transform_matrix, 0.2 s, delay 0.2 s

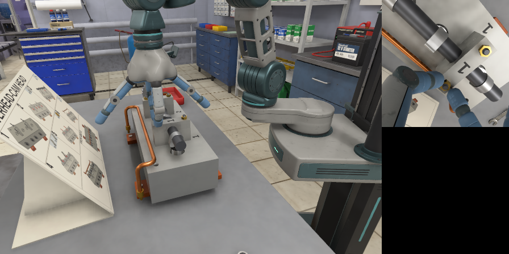R 512 238 174, 0 0 -100, -38 93 0, 13, tips 0 -16 158, 124 0 138, 0 17 158, -124 0 138. Base. Camera 386 738 413, 8 -88 -47, -100 -8 -3
matrix: -0.927 -0.376 -0.001 0.512 -0.376 0.927 0.003 0.238 0.000 0.003 -1.000 0.174; gripper: 0.013; thumb: 0.000 -0.016 0.158; index: 0.124 0.000 0.138; middle: 0.000 0.017 0.158; ring: -0.124 0.000 0.138
base: 0.000 0.000 0.000

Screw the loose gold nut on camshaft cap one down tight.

matrix: -0.927 -0.376 -0.001 0.512 -0.376 0.927 0.003 0.239 0.000 0.003 -1.000 0.174; gripper: 0.000; thumb: 0.000 -0.003 0.151; index: 0.120 0.000 0.141; middle: 0.000 -0.001 0.149; ring: -0.121 0.000 0.141
